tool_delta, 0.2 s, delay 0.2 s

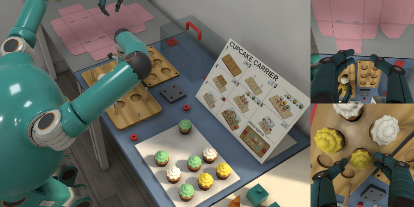R -137 986 1076, -1 100 1, 36 -1 93, 62, tips 0 -43 146, 12 36 147, -12 36 147. L -224 843 1431, -1 100 -1, 86 1 52, 37, tips 0 28 146, 12 -26 147, -12 -26 147. Base. Camera 1044, -1 73 69, 100 1 0

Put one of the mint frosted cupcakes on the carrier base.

R455479440500500500533t500487499i500519500m500519500 L500500500t500500500i500500500m500500500
